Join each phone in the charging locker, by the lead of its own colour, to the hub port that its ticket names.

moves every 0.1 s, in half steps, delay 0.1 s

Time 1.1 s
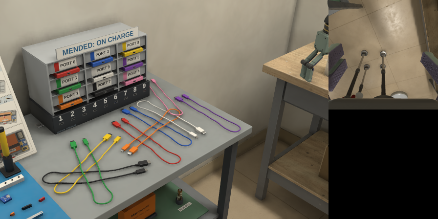C531 R630639541500600500594500534120e700593486

hold
B501502500
B503506500
B505512500
B508518500
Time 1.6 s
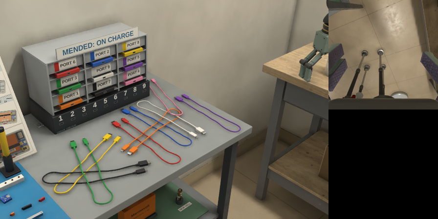C531 R628639541500600500594500534120e698593486

B510524500
B513528500
B515532500
B516536500
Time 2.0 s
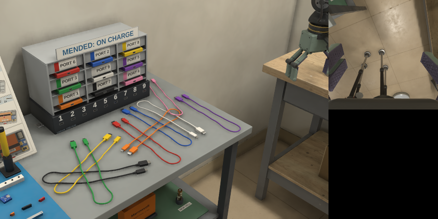C531 R616639542500600500594500534120e688593487

B517539500
B518541500
B519542500
B519542500
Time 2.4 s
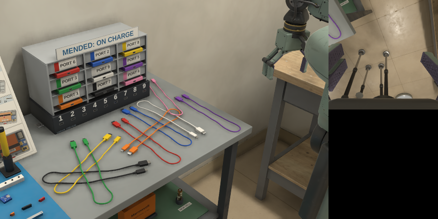C531 R598639543500600500594500534120e670593488

B519541500
B517539500
B516537500
B515535500
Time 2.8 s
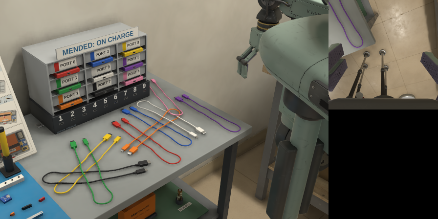C531 R578639545500600500594500534120e651593490

B514530500
B512525500
B509520500
B506515500
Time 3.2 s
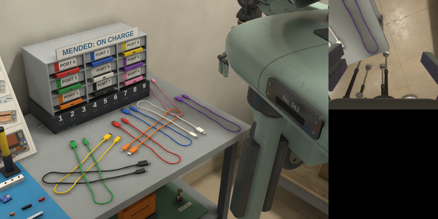C531 R565639546500600500594500534120e636593491

B504509501
hold
hold
hold
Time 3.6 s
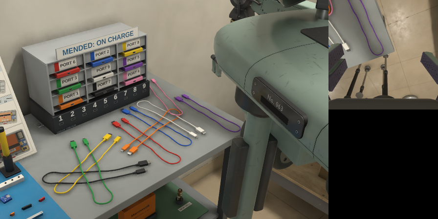C531 R561639546500600500594500534120e631593491

hold
hold
hold
R498500498
R490502495498500504500
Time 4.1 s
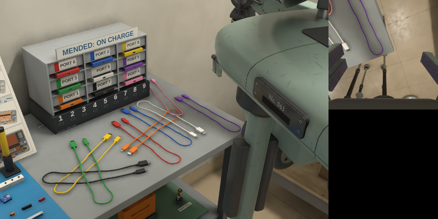C531 R561639546500600500594500534120e631593491

R479502490497502508500
R469504484495502510500e498500502
R458504479491502515500e496496502
R448502472489504519500e496502506
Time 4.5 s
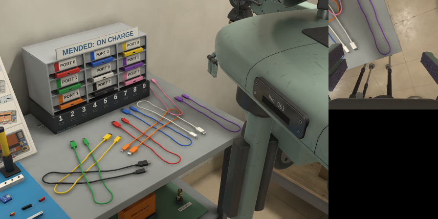C531 R556640543494600497594507533120e631594492

R441500467488504521500e497506508
R430498460484506523500e497506508
R424496452478508528500e495506508
R419490446474510530500e495510510
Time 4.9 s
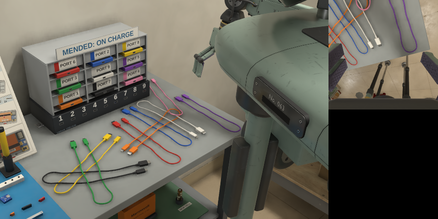C531 R542640536478597487593525528120e630594493

R413480439470512531500e495512512
R408472431467514533500e495512512
R406462427461516533500e495512512
R408452425454518532500e493514515
